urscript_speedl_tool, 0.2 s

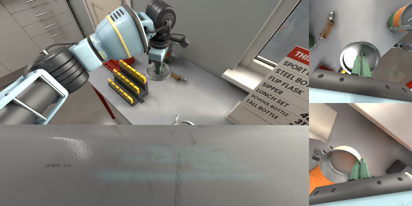R 721 463 64, 1 100 0, 100 -1 1, 3. L 17 389 412, 0 100 0, -31 0 -95, 4. Base. Camera 622, 0 84 54, 100 0 0

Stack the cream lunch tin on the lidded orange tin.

speedl(in_tool([0.018, -0.101, -0.200, 0.00, 0.00, 0.00]), a=5) # right
rq_move(255) # right
speedl(in_tool([0.000, 0.000, 0.000, 0.00, 0.00, 0.00]), a=5) # left
rq_move(255) # left
set_base([0.000, 0.000, 0.00])
